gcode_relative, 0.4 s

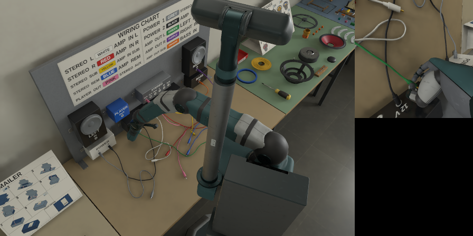R 243 650 49, 67 27 -69, -74 30 -60, 1, tips 18 34 107, 19 56 108, 7 46 62. Base. Camera -579 94 1326, 60 23 -77, 36 -93 0

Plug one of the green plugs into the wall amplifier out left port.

G91 G1 X-1.5 Y-3.5 Z0.2 A0.0 B0.0 C0.0 S0.0
